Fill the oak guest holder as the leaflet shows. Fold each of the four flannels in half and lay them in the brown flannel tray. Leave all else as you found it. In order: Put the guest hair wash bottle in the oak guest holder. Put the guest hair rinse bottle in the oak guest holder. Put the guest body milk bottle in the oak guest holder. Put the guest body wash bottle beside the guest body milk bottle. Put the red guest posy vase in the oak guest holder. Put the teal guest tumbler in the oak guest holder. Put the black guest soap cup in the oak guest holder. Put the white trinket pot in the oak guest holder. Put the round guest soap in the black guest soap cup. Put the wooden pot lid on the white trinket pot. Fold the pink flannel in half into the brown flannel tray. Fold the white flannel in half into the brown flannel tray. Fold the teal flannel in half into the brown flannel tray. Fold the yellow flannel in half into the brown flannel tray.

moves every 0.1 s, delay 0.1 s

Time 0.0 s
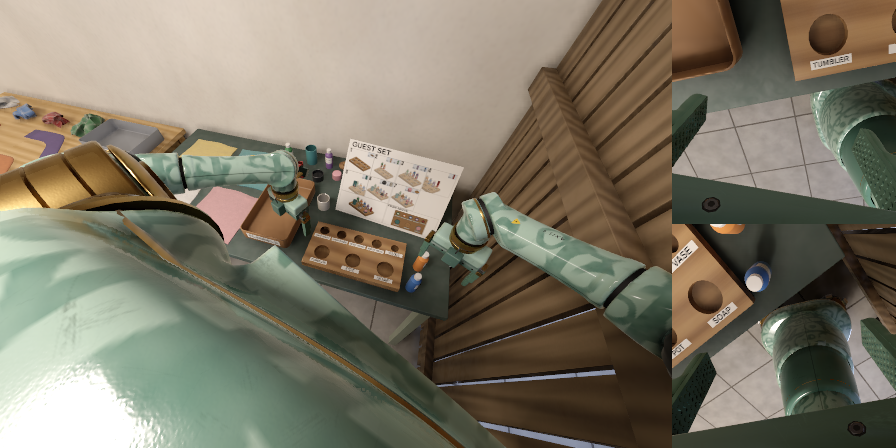C555 R569643316500600501575500434110e590561252 L466652356499600499575500433110e408572323 E542555

hold
B500502500
B500507500
B500514500
B500521500
B500527500
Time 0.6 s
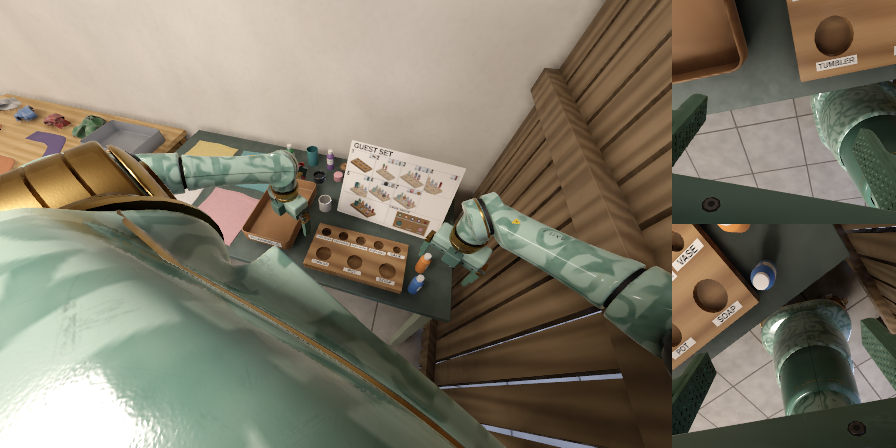C555 R568643317500600501575500434110e590561252 L466652356499600500575500433110e408572322 E542555

B500533500
L499500500 B500537500
B500541500
B500544501
R499499500 B500545501
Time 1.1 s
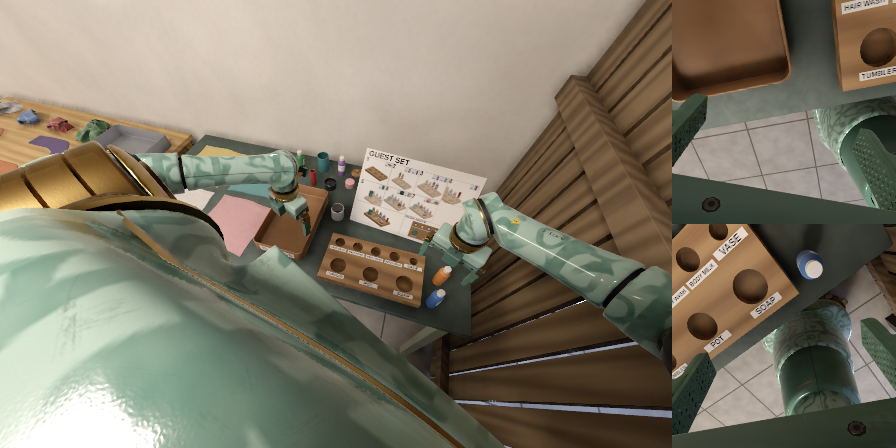C555 R568643317500600501575500434110e591562251 L466652356499600500575500433110e409572321 E542555

B500545500
B500545500
L501499499 B500543500
B500540500
B500536500
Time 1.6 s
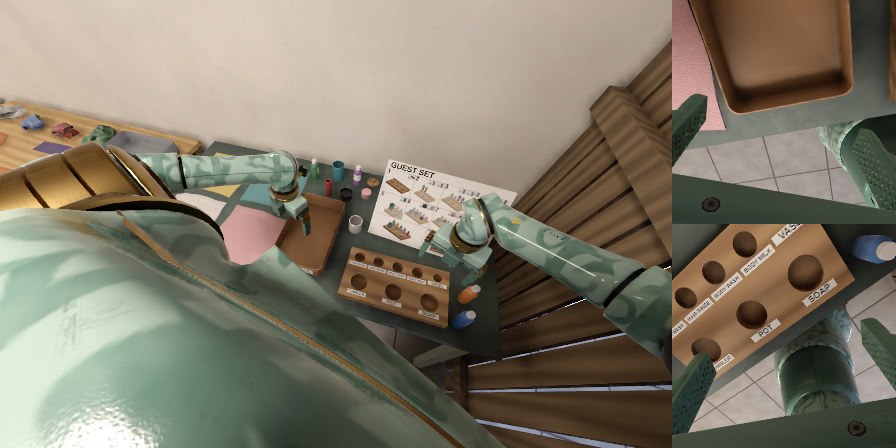C555 R569643316500600501575500434110e591561251 L466652356499600499575500433110e409572321 E542555

B500531500
B500525500
B500518500
B500512501
hold
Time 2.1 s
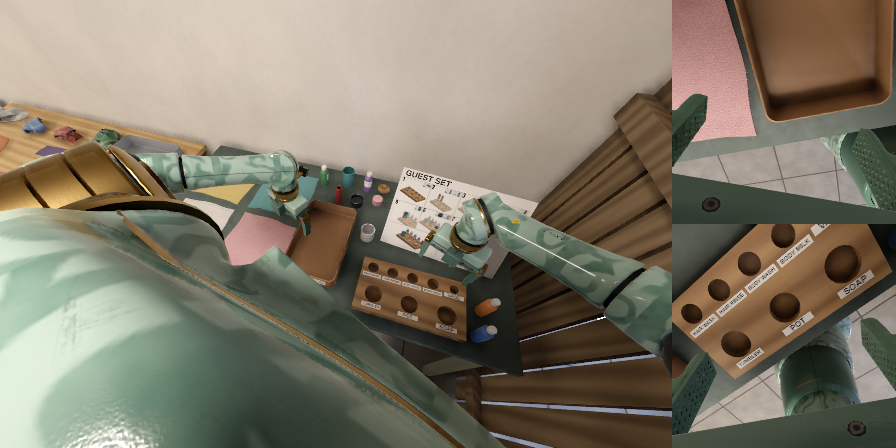C555 R569643316500600500575500434110e590561251 L466652356499600499574500433110e409572322 E542555

hold
hold
hold
hold
hold
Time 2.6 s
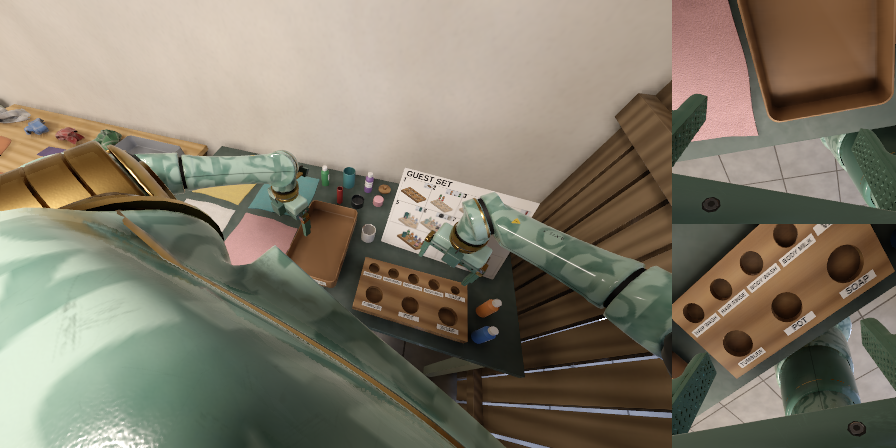C555 R569643317500600501575500434110e589561252 L466652356499600499575500433110e407572323 E542555

hold
hold
hold
hold
hold
Re502501500 Le499500501
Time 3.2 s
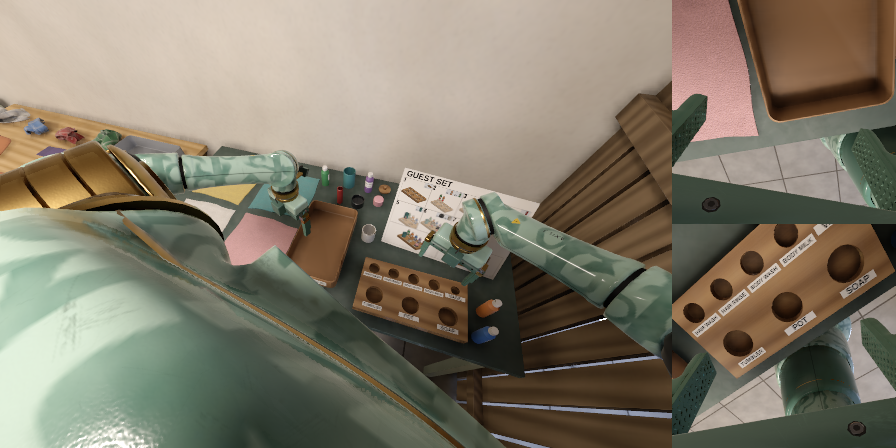C555 R569643316500600501575500434110e589561252 L466652356499600499575500433110e408572323 E542555

hold
Re503502500 Le498501502
R500498500e504503500 L500498500e498502502
Re504504500 Le497503503
Re504504500 Le497502503
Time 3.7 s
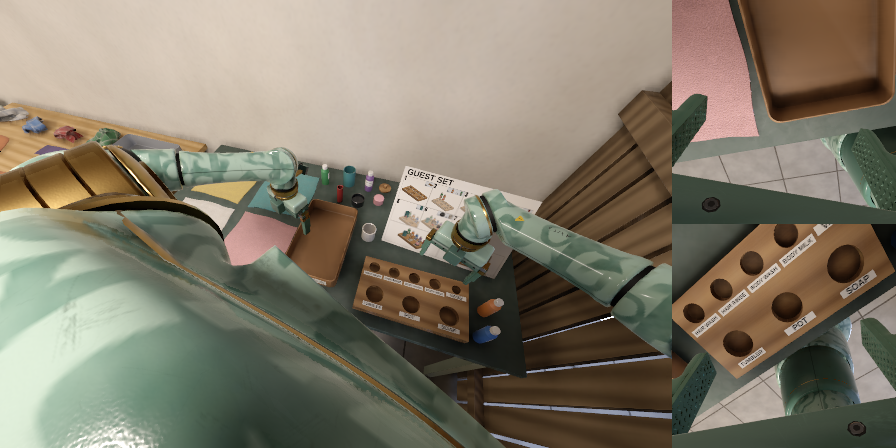C555 R569640316500600501575500434110e591560252 L466649356499600500574500433110e407570323 E542555

Re505504500 Le497502503
Re505505500 Le497502504
Re505506500 Le497502504
Re506506500 L500499499e497502504
Re506506500 Le497502505
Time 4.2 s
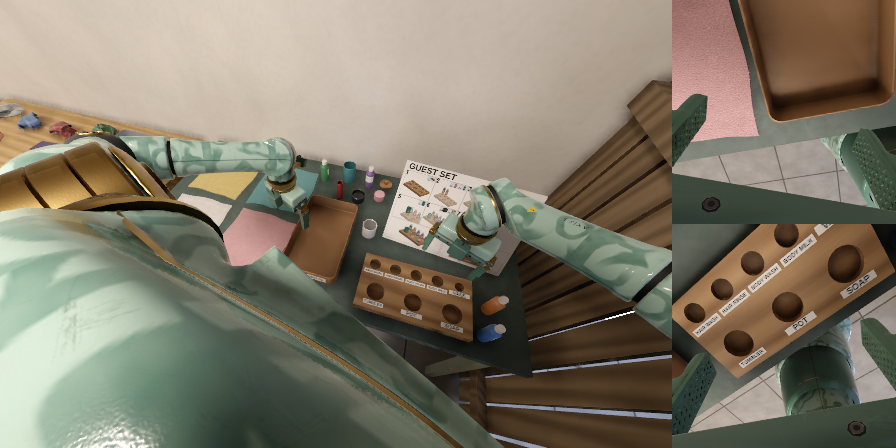C555 R568634316500600501575500434110e593556252 L466643356499600500575500433110e405565325 E542555

R500499500e506507500 Le497501505
Re506507500 Le497500505
Re506507500 Le497500505
Re506508500 Le498498505
Re505508500 Le499496505
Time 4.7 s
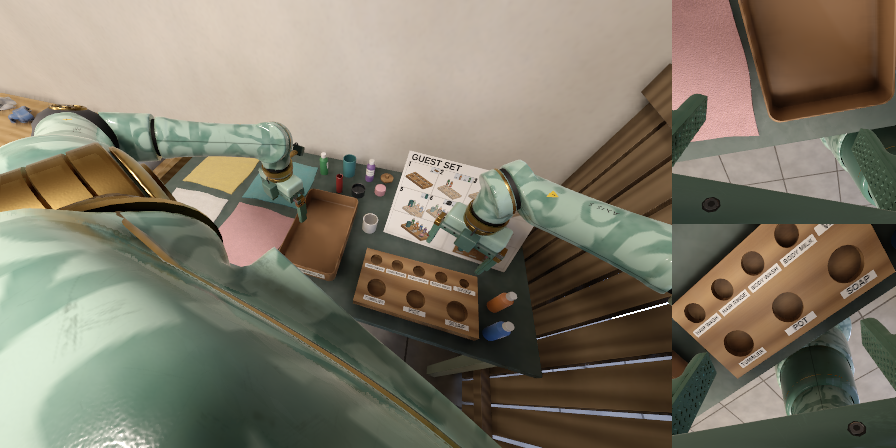C555 R568623315500600501575500434110e596549251 L465632355499600500574500433110e403555327 E542555

R500499500e504507500 L499499500e499495505
Re504507501 Le500493505
Re505507501 Le502489506
Re505508500 Le504484506
Re505508500 Le506482505
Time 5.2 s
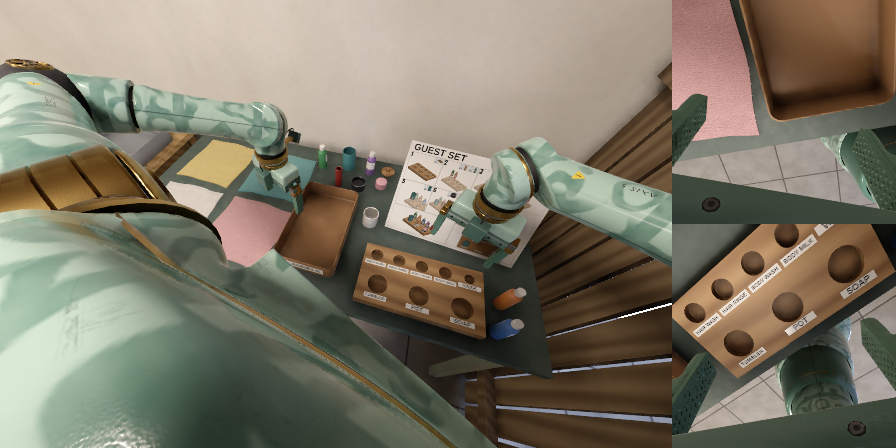C555 R567613314500600501575500434110e597542250 L464621354499600500575500433110e402541329 E542555

Re504509501 Le507483504
Re504508501 Le507487501
R500499500e504508501 L500500499e506490499
R500500500e504509501 Le505493497
Re504509501 Le504495496
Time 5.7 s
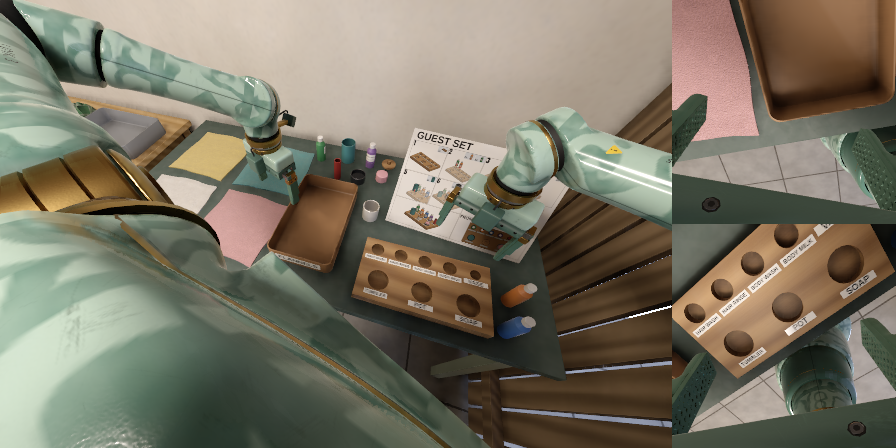C555 R566603313500600501575500434110e598537249 L463611353499600500575500433110e404523329 E542555

Re503508501 Le503498495
Re503508501 Le503500494
Re504509501 Le503501493
Re504509501 Le503502492
Re503509501 Le503503491
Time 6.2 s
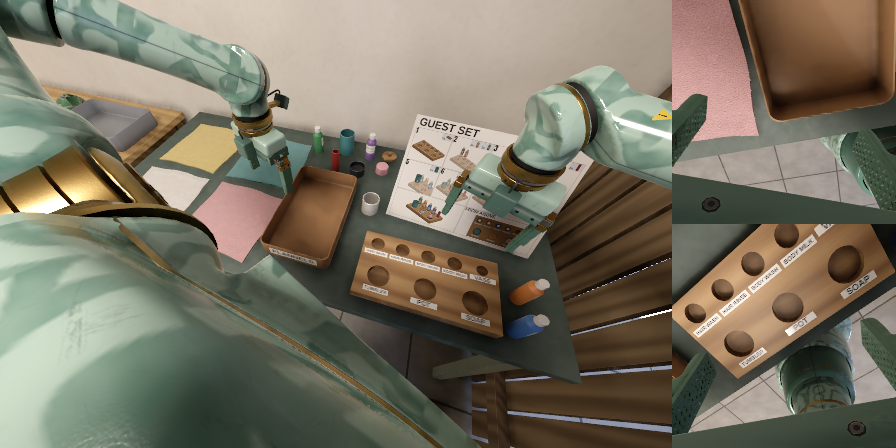C555 R564590311500600501575500434110e599529247 L461599351500600500575500433110e404509324 E542555

R500500500e503510502 Le503504491
Re503510502 L499500499e502505491
Re503509501 Le502506491
Re502507501 Le502506492
Re502507501 L500500500e502506493
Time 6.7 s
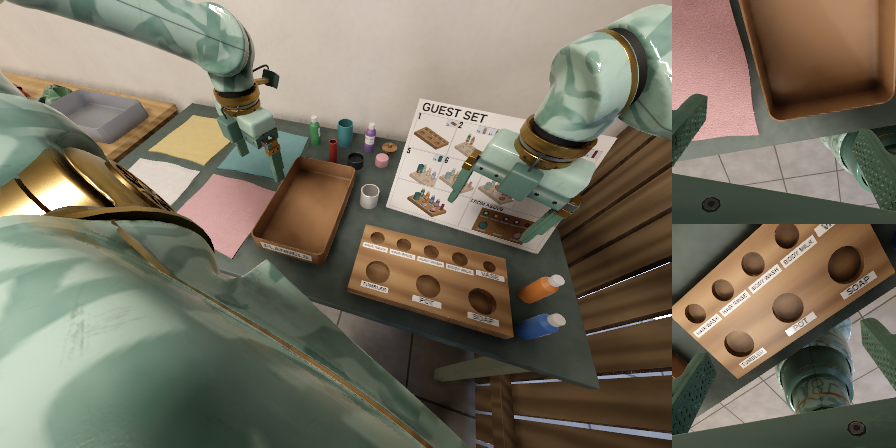C555 R562579309500600501575500434110e598523246 L459588348499600500575500433110e403500316 E542555

Re502506501 Le502505494
Re502506501 Le502505495
Re501505501 Le502505495
R500501500e501505501 Le502505496
Re501504501 Le501504497
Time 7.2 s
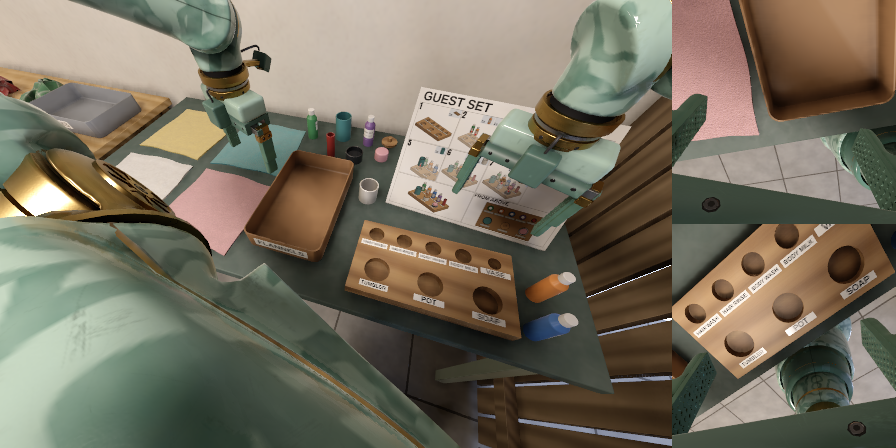C555 R560571306500600501575500434110e597518244 L457580346499600500575500433110e402494311 E542555

Re501503500 Le501503497
L500501499
hold
Re501501500 Le501501500
hold
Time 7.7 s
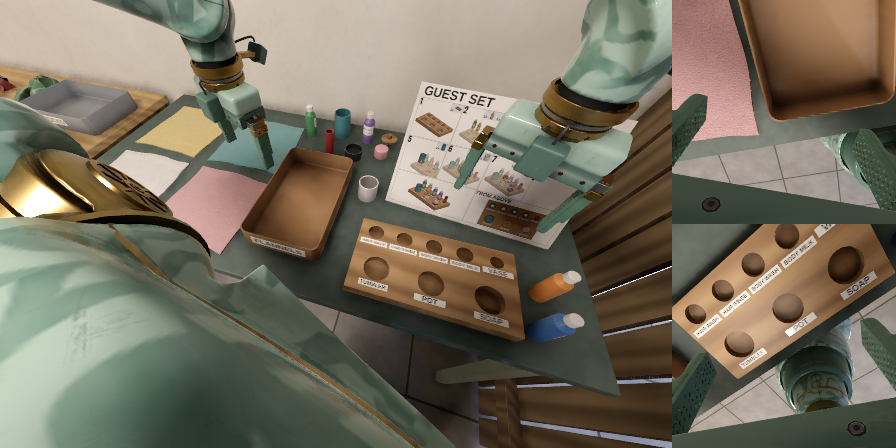C555 R559568306500600501575500434110e597516244 L456577345500600500575500433110e402493308 E542555

hold
hold
hold
B499503496
B498510484
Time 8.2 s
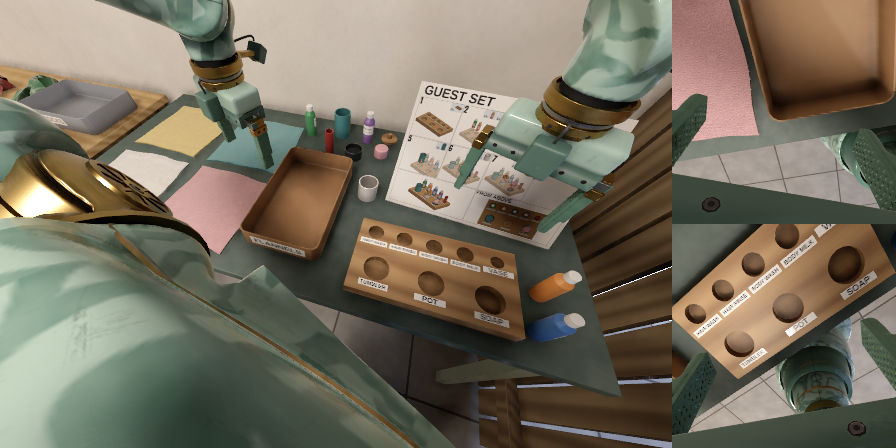C555 R559568306500600501575500434110e597516244 L456576345499600500575500433110e402493308 E542555

L499500500 B497521468
B496530454
B496536444
B496539439
B495539440
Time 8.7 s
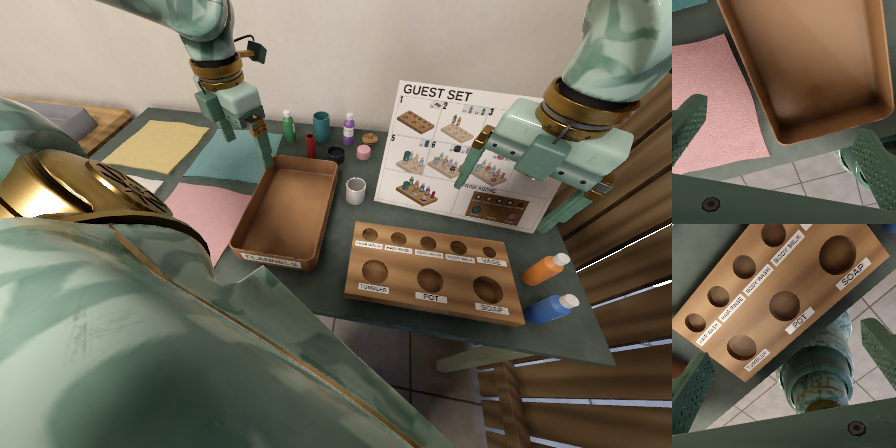C555 R559568306500600501575500434110e597516244 L456576345500600500575500433110e402493308 E542555

B495536444
B496530454
B497521467
B499511483
hold
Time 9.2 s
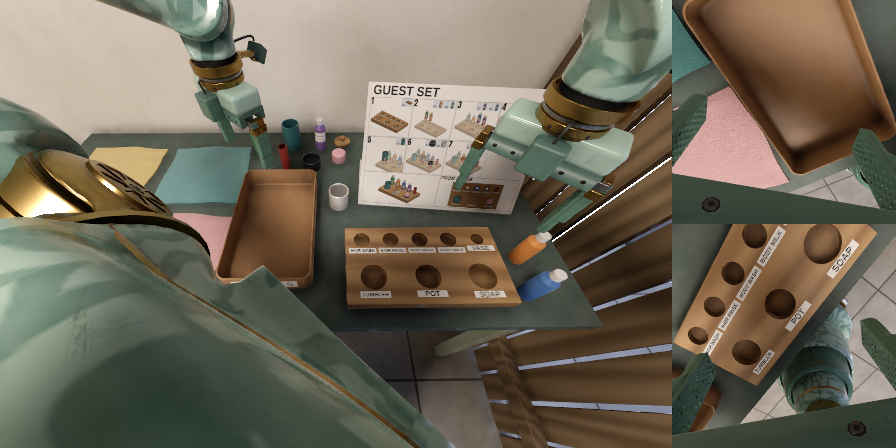C555 R559568306501600500575500434110e597516244 L456577345500600499575500433110e402493307 E542555

hold
hold
hold
hold
hold
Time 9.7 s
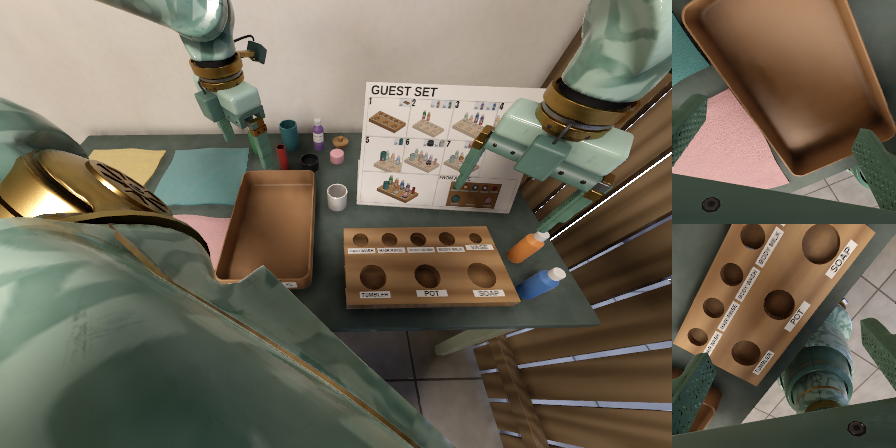C555 R559568306500600501575500434110e597516244 L456577345500600500575500433110e402493308 E542555

R504503500 L499501502500499500500
R509506501500500500494 L498502506501497500497
R517512504 L497504512501494499500
R525517506500500500493 L495507518501491498496
R531522507 L494509523502489498500
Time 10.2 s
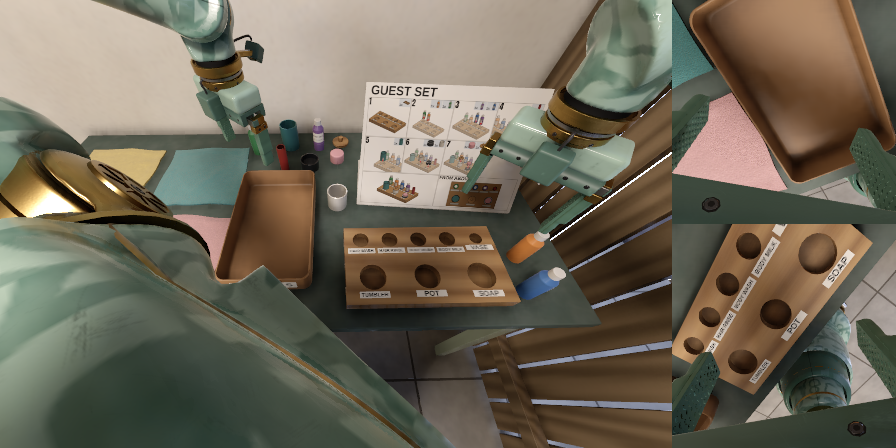C555 R564571307500600500575500434097e598517243 L455578349500600500579500438103e402493309 E542555

R535526507500500500493 L493510528503487499496
R539528508 L491512532503484499500
R542529509500500500493 L491513534504483498496
R542530509 L490513536504483498500
R541530509500500500493 L490514536504483499495
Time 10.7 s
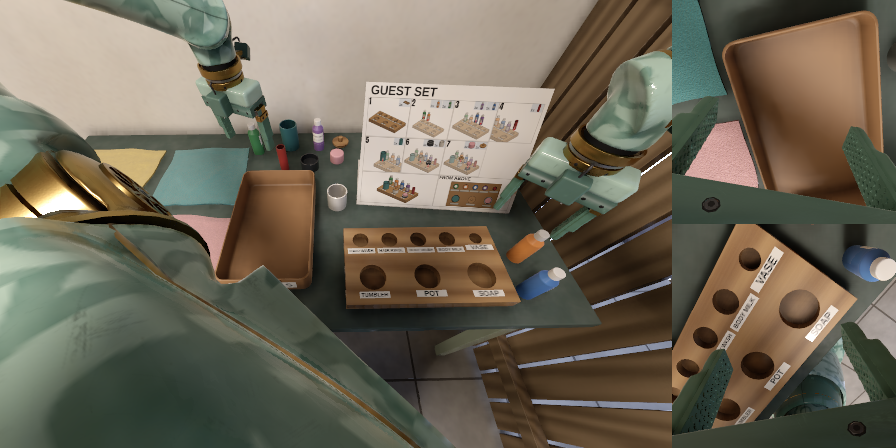C555 R584586312500600500575500434083e601525241 L451584365503600506592500462095e403498315 E542555

R540529508 L489514536505482499500
R538527508501500499496 L489513537505482499496
R533523507 L489513537505482499500
R527519506 L489513537505482500495
R520514505 L489513537505482500500
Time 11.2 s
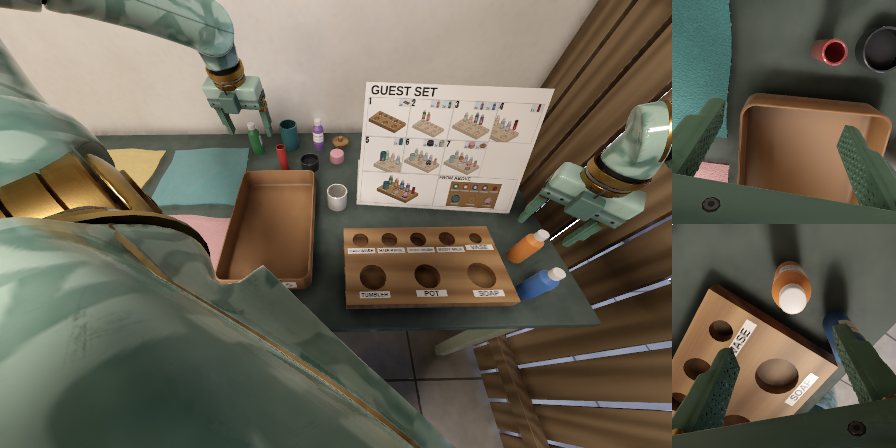C555 R604600316500600500575500434072e601535244 L445592385501599514600500493081e406505323 E542555

R512509503500500500500 L490513536505483500496
R506504501 L489513536505483500500
R501501500500500500497 L489513536504483500497
R499500500500500500497 L490512533504484501500
L491511530504485501497
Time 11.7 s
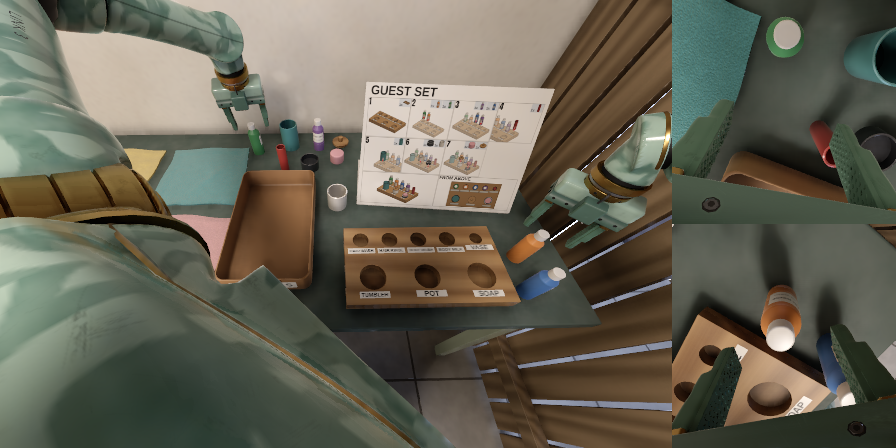C555 R609603317500600500575500434069e598538246 L440599402496598519598500522074e413514332 E542555

R500499499 L493508526504488501500
L494506521503490501500
L496504515502493501500
L498503509502496500500
hold
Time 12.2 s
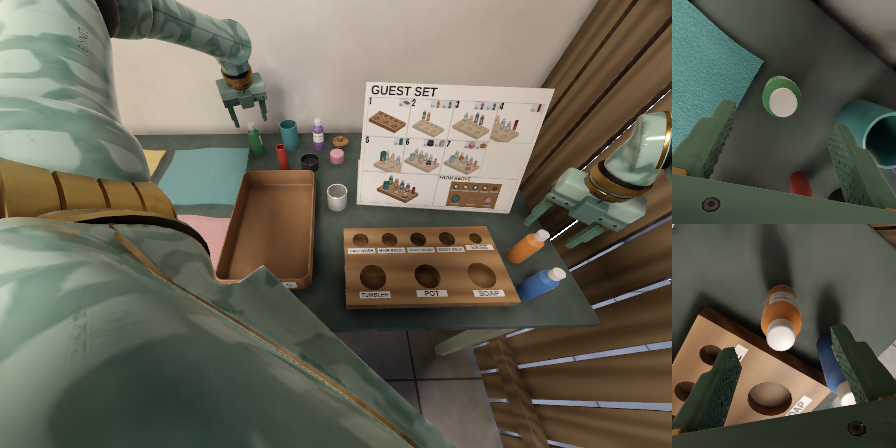C555 R608603317500600500575500434069e598538246 L436603415489597522591501542071e423518339 E542555

L500499501501499500500
L500499500
hold
hold
R500503500 L499503500
R500508500500500499500 L498508501500500500496
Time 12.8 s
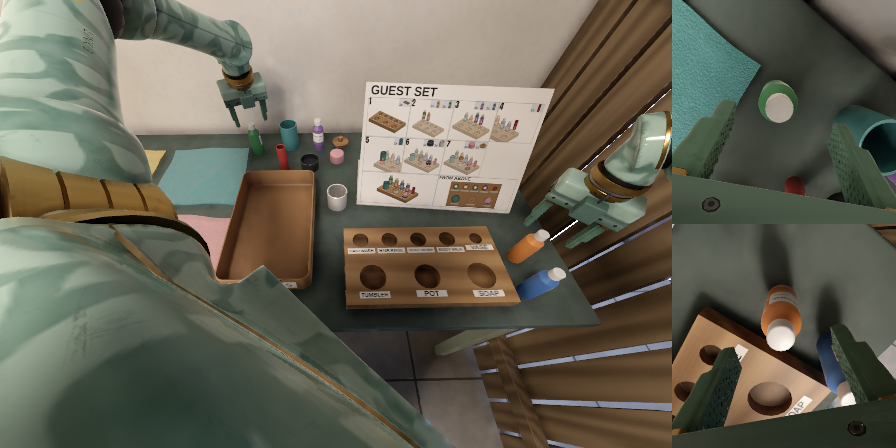C555 R608603317500600500575500434069e598538246 L436604416489597523590500544071e424518340 E542555

R500515500 L497515502
R500519501500500500496 L497519503
R501523501 L496523504
R501525501500501500500 L496524504500500500496
R500524501 L496524504
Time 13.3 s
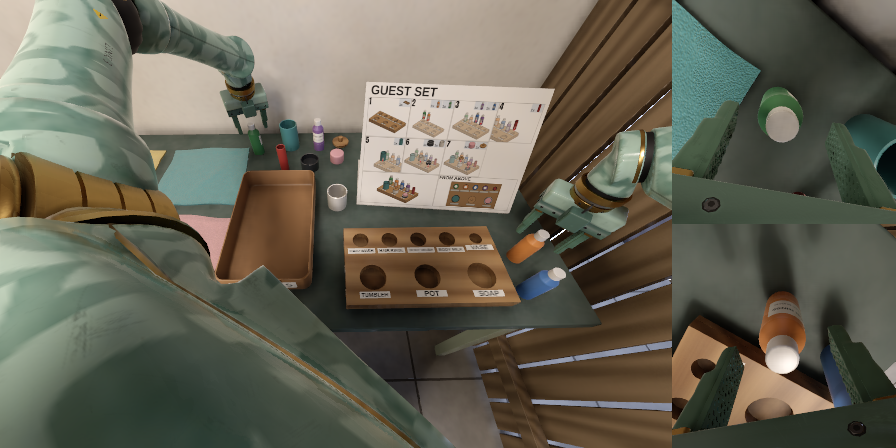C555 R609612318500600500575500434065e596543248 L434612417488597523590500544067e427524342 E542555

R500521501500500499497 L497521504
R500516500 L498516503
R501511500 L498511502
R501505500501501500500 L499505500
hold
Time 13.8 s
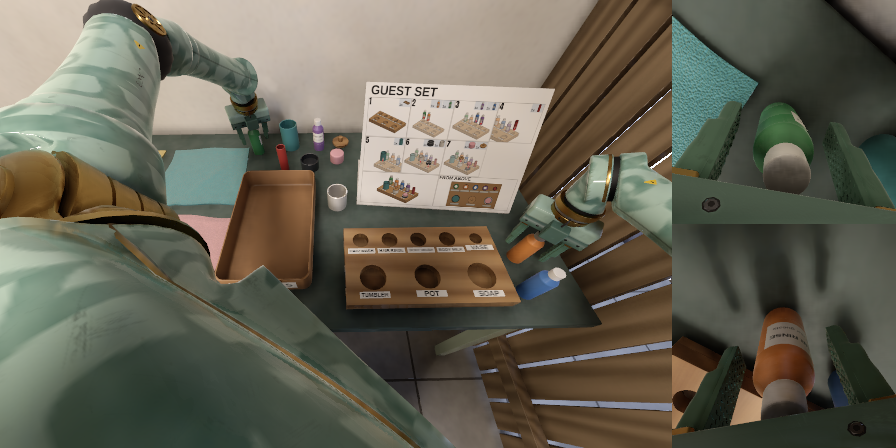C555 R609622318501600500575499433062e592550250 L433623419488597523590500544063e431532344 E542555

R500499499500500500500
hold
hold
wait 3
R499499500 L499499499
hold
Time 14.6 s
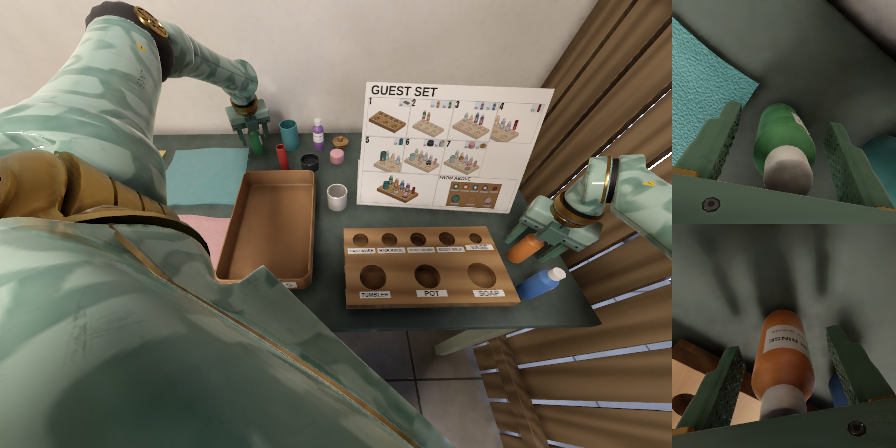C555 R609622318500600500574500433062e592550250 L433623419488597523590500544063e431532344 E542555

hold
R500499499
hold
R500499499500500500496 L500499500500500500496
hold
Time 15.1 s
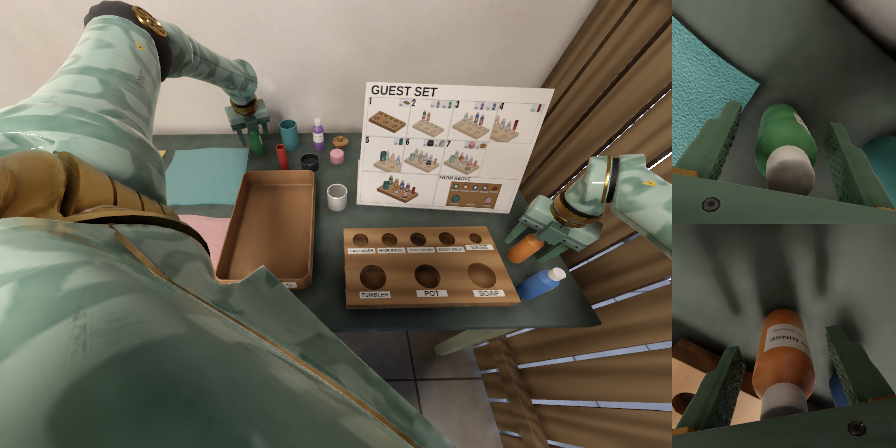C555 R609622318500600500574500433062e592550250 L433623419488597523590500544062e430532344 E542555

L500499499500501500496
R500500500500500500496
L500499499500500500496
R500500500500500500496 L500499500
R500499499 L500499500500500500496
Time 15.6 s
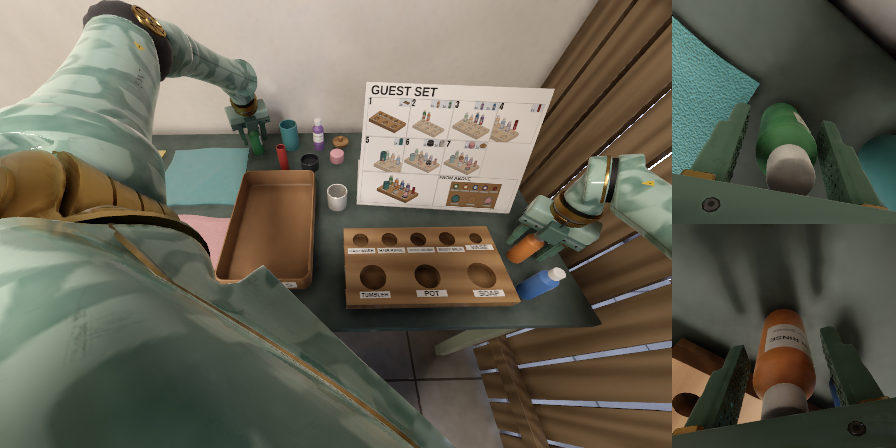C555 R609622318500600500574500433050e592550250 L433623419489597523590500543051e430532344 E542555

R500499499500500500496
L500500499500500500496
R499500500500500500496
L500500500500500500496
R500499499500500500496
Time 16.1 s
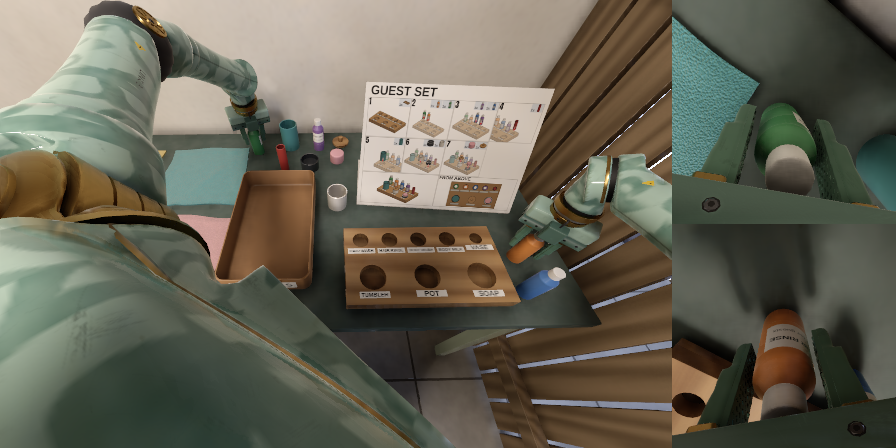C555 R609622318500600500574499433042e592550250 L433623419489597523590500543038e430532344 E542555

R500499499 L499499499500500500496
R500499499501500500496
L500499500500500500496
R500500500500500500496 L500499500
L500499500500500500496
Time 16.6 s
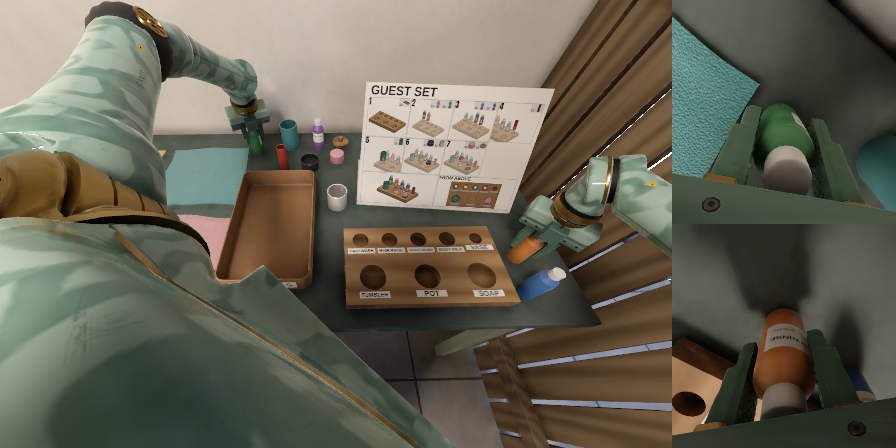C555 R609622318500600500574500433035e593550249 L433623419489597523590500543035e430532344 E542555

R500500500500500500496
L500499499
hold
L500499499500500500505
R500500499500500500505
hold
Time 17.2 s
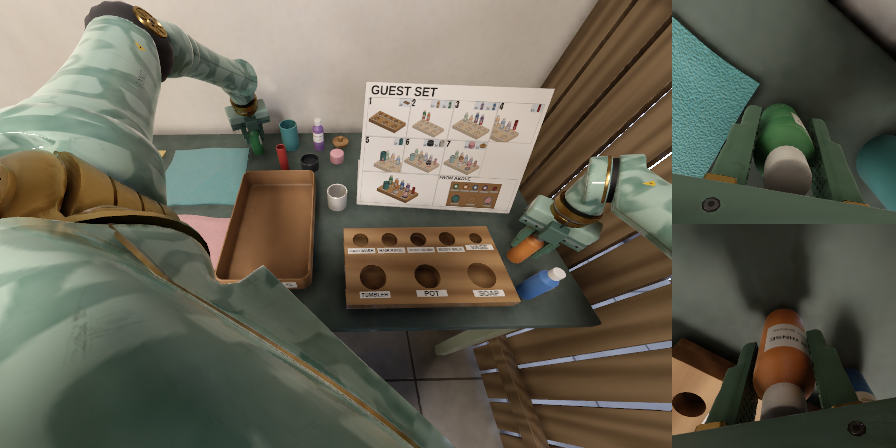C555 R609622318500600500574500433035e592550250 L433623419489597523590500543034e430532344 E542555

hold
L500489499501500499500
L500477499501501499500
L501465498501502500500
L502459497500503500500
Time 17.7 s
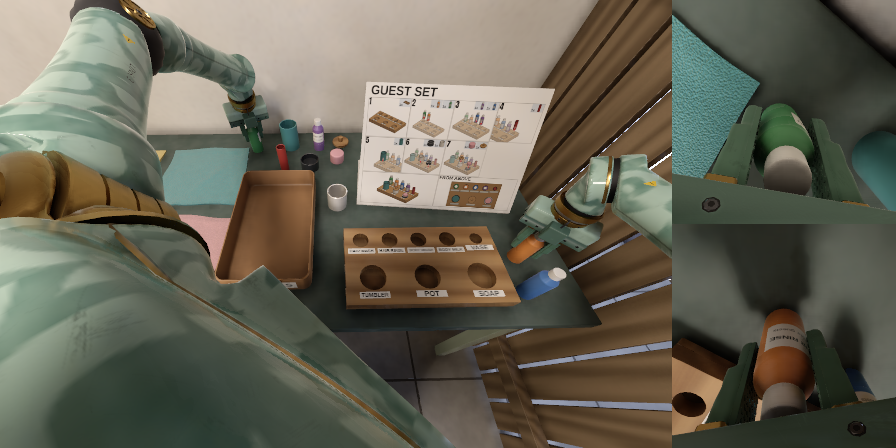C555 R609622318500600500574500433035e592550250 L433618419490597524590499543034e428529343 E542555

L502464496500503500500
L502473495500504500500
L505482491500506500500
L508487487500508500500e488488491
L511490483500511500500
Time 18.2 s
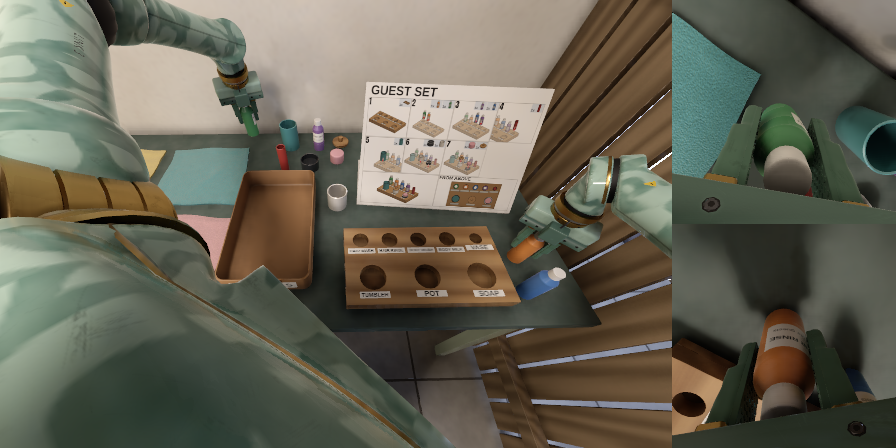C555 R609622318500600500574500433035e592550250 L434602416491596525593499536034e420520339 E542555

L514490479499514500500
L518491475499516500500
L520492472500518500500
L521493471500518500500
L522494470500519500500
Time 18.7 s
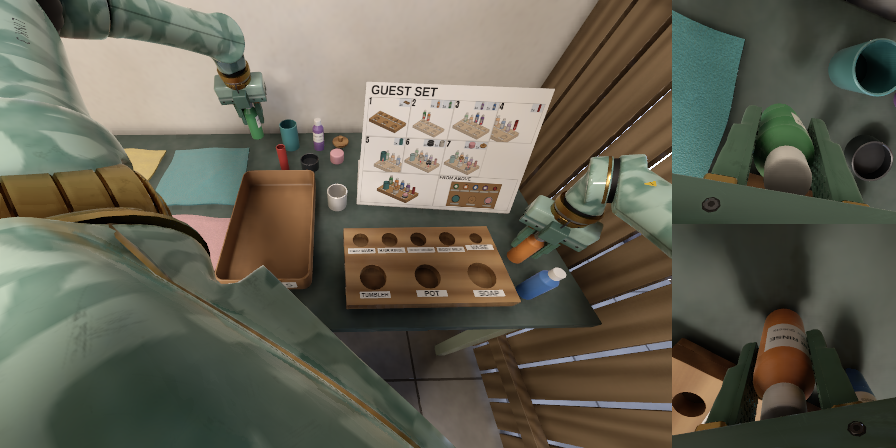C555 R609622318500600500574500433035e592550250 L441598406497596526599499514034e411516332 E542555

L522495470500519500500
L522496470500519500500
L522496470499518500500
L522497470499518500500
L522497470500519500500
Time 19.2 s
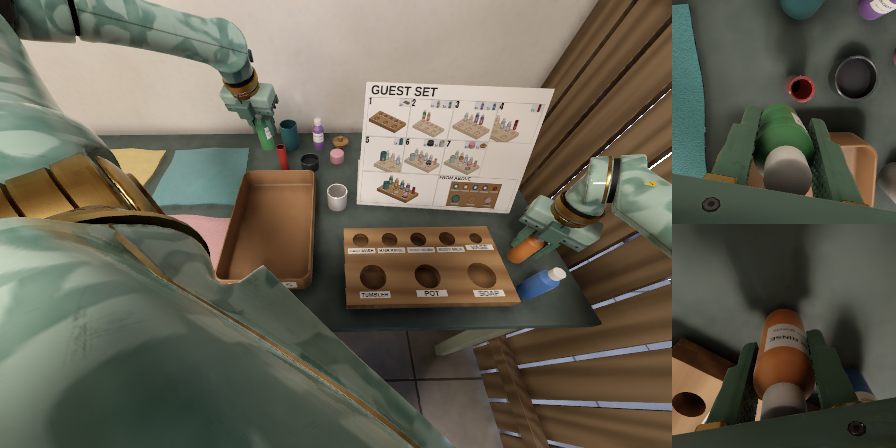C555 R609622318500600500574500433035e592550250 L452596391506596526598499479034e405513326 E542555

L523498470500519500500
L524498472499518500500
L524499473499518500500
L525500472500518500500
L525500472500518500500
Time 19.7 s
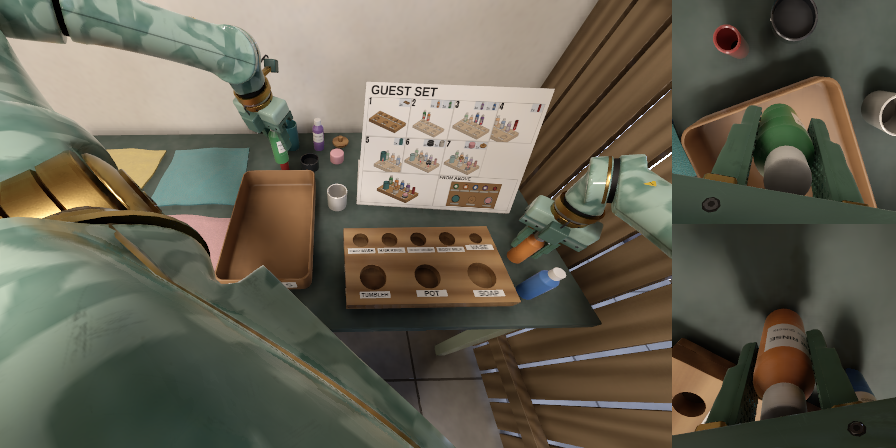C555 R609622318500600500574500433035e592550250 L466595374515597522584499445034e403512324 E542555

L526500472500519500500
L527501472500519500500
L528501472500518499500
L528502472500518499500
L528502472500519500500
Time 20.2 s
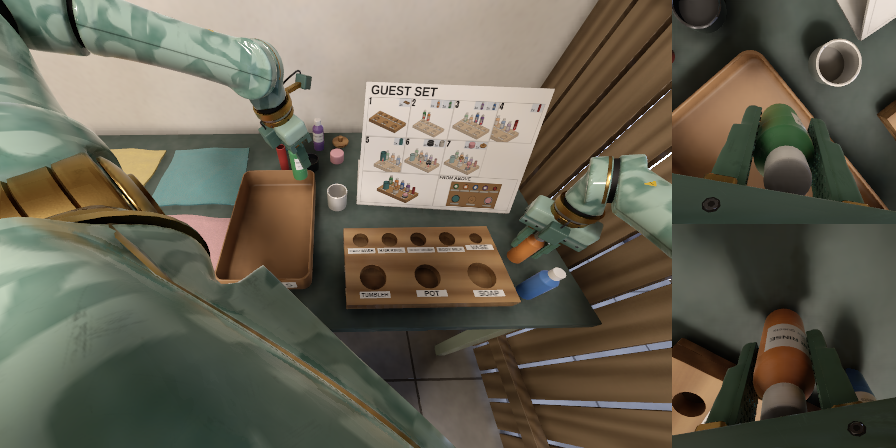C555 R609622318500600500574500433035e592550249 L480595359521597516560500420034e405516328 E542555

L528502472500519500500
L528502473500519500500
L529502473499518499500
L529502473499518499500
L527503473500518500500
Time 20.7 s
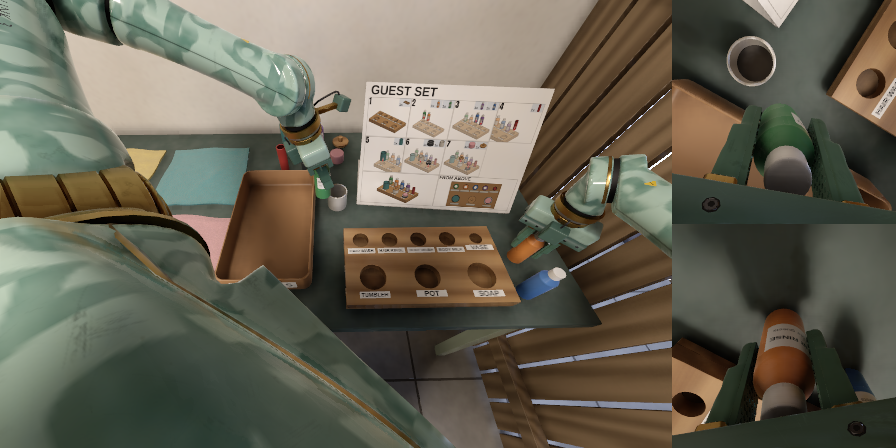C555 R609622318500600500574500433035e592550250 L494597347524597509533500406034e417511334 E542555

L525504475500517500500
L524504477500515499500
L521504480500513499500
L518504483500512500500
L514505487500509500500
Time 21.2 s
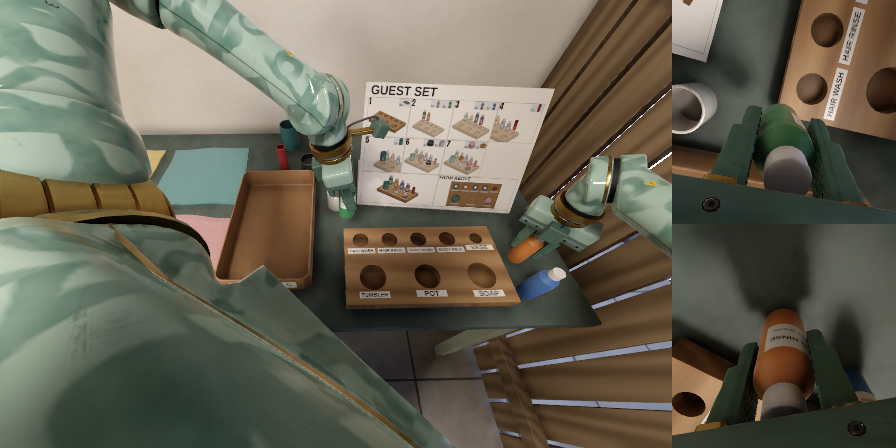C555 R609622318500600500574500433035e592550250 L508599332526597500501500400034e434506339 E542555

L511506489500507500500e515504505
L509510490500506500500e514507506
L508515492500505499500e515509506
L507518493500505499500
L506519494500504500500
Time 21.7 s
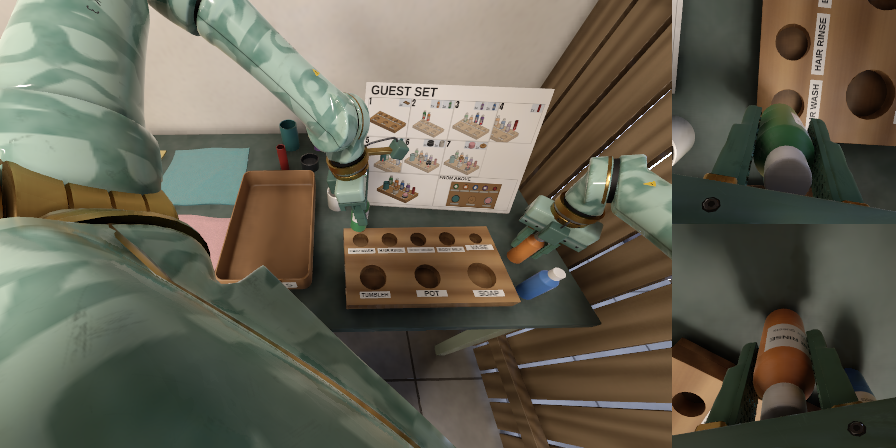C555 R609622318500600500574500433035e592550250 L514604327526597497488500401034e444508342 E542555

L504516495500503500500
L502511497
L501505498
hold
hold
